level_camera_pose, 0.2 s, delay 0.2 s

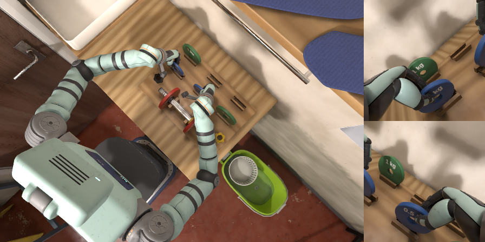R 83 960 275, -22 95 21, 70 0 72, 5, tips 13 29 104, 17 46 105, 5 47 105. L -43 965 403, 10 99 -11, -72 0 -69, 5, tips 13 -28 104, 18 -45 105, 2 -45 105. Base. Camera 1067, -1 99 14, 100 1 0
R521740319478595521570500572005t500500500i500500500m500500500 L489741351510599489428500431005t500500500i500500500m500500500 B500500500

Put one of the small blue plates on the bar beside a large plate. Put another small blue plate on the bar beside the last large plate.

R521728316479597514555500584000t505534481i499479489m499485491 L487736349505600492417500444000t505467482i498522487m503512494
